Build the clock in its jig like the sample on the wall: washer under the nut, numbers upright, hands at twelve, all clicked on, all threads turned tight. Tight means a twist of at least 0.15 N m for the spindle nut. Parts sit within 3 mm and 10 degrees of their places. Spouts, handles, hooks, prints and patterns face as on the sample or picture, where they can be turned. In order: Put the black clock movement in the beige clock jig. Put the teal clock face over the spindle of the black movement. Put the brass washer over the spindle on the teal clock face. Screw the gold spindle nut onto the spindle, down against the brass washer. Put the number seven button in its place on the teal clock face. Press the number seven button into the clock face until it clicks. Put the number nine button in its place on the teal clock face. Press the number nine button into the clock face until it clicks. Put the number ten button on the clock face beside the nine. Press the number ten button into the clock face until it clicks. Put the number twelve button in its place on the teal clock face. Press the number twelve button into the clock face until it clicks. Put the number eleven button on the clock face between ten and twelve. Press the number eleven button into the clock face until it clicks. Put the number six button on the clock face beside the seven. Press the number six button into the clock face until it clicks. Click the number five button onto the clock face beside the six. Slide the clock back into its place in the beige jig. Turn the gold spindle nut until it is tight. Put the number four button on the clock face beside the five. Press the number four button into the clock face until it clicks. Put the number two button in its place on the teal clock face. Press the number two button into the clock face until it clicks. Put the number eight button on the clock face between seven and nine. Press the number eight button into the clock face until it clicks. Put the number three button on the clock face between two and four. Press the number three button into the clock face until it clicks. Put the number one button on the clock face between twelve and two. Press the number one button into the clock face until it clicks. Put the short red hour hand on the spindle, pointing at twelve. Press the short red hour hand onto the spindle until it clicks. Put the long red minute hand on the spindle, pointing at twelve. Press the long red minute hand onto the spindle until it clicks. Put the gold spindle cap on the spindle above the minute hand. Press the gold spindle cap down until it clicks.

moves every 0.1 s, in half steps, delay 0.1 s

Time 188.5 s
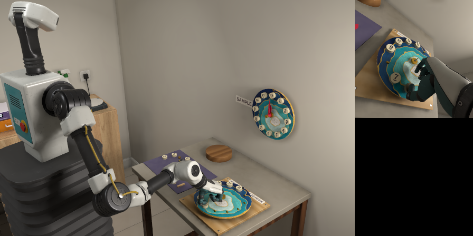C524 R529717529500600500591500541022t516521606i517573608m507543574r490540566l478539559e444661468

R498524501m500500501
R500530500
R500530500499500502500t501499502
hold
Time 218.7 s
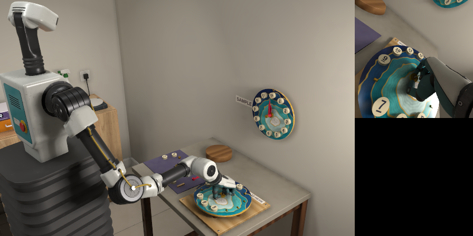C524 R542718540501600502577498564008t520531606i518564607m507544566r490540559l479540553e456661483

R498498501499416498500
R498500501499416498500m500501498r499501499l500501499
R496500501499416498500
R496498501500422500500
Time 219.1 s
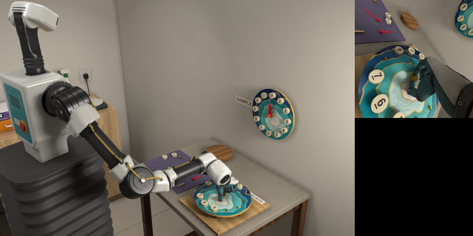C524 R543718540501600502529498596008t518531606i520563607m507544563r490541557l478541552e466655487

R496498501500432500500t500513493r500502499
R496498501500450500500
R494498500500474500500
hold
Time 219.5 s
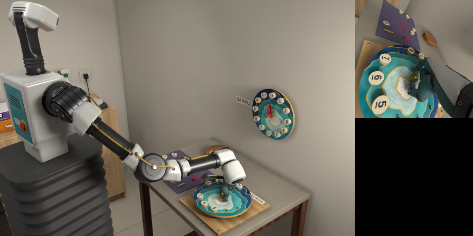C524 R543718540500600503489497599008t517531606i520563607m507545563r490543556l478541551e474650498

hold
hold
R496498499
hold
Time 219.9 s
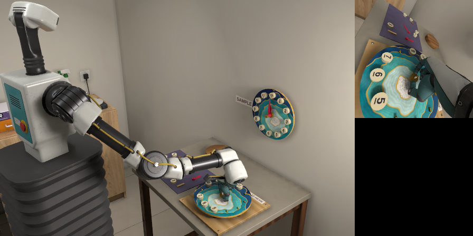C524 R543718540500600503487497599008t517531606i520563607m507545563r490543556l478541551e474650498

hold
R497498497
hold
R498498493t503514493
hold
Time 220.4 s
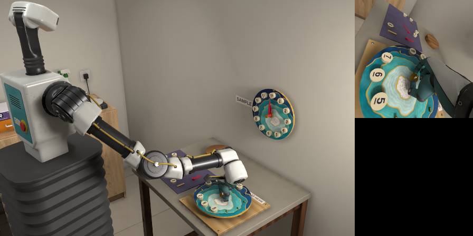C524 R543718540500600503487497599008t517531606i520563607m507545563r490543556l478541551e474650498

R499498491
R499498491
hold
hold
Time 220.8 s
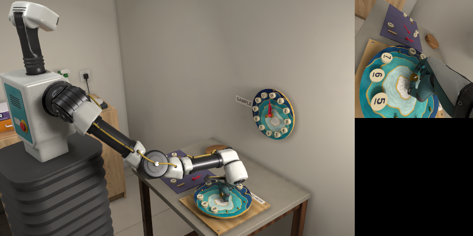C524 R543719540500600503487497599008t518531606i520563607m507545563r490543556l478541551e474649498

hold
hold
R500496494499500498500
hold
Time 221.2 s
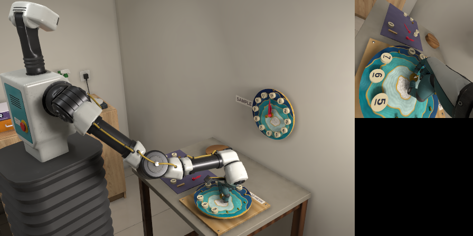C524 R543719539500600503487497599008t518531606i520564608m507545563r490543556l478541551e474650498

hold
R499494498
R498496499498502499500
R498496501496502501500
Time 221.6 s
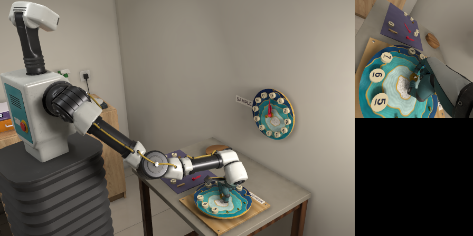C524 R543720540501600503487497599008t518531606i520564608m507545563r490543556l478541551e474650498

R499496504496502501500
R499496504
R499498504498502499500t502512494i501487493
Rt501507497i499491496l500501499
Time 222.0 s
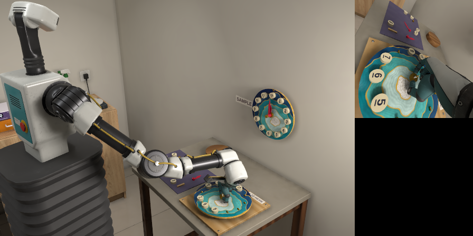C524 R543720540500600501488499599008t519531606i520563607m507545563r490543556l478541551e474650500

Rt501506498i499492497
Rt500508497i500491496
Rt501510495i502490495
Rt500511495i502488495
Rt501513494i503487494
Rt501514494i503486493l500500501
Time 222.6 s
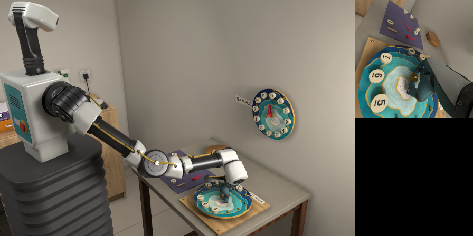C524 R543720540500600500488500599009t519530606i518563607m507545563r490543556l478542550e474650500

hold
hold
R496496501t500512495i501488494
R496494501t500505498i500495498
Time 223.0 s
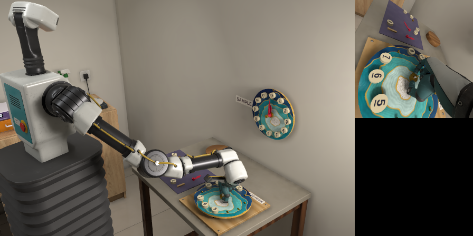C524 R543720540500600500489500599009t520530606i519563607m507545563r490543556l478542551e474650500

Rt500499500i500501500
Rt500497500i500503500
R495496503500492500500t500495500i501504500
R493496502500484500500t498494500i499505500m500499505r500500503l500499501
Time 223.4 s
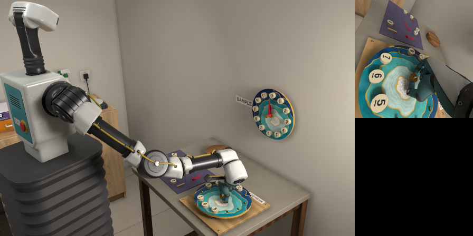C524 R543720540500600500487500599013t519527606i519566608m507545563r490543556l477542551e475649501

R493494502500482500500m500499506r500498506l501498504
R494494500500482500500t498499500i498502500m500501507r500496505l501497506
R496494501500488500500m500500506r500498505l501499503
Rm500500505r500501503l500500502
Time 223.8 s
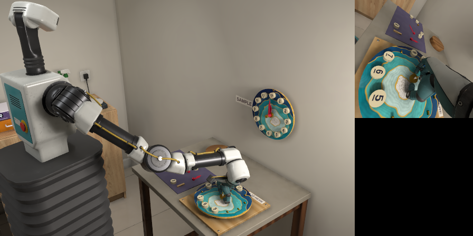C524 R543720540500600501475499597018t517524606i517570608m507544570r490540562l478540556e478646505

Rm500499504r500501503l500500502
Rr500500502
hold
Rr500499501l501500501
Rr500499501l501500501
R494494498
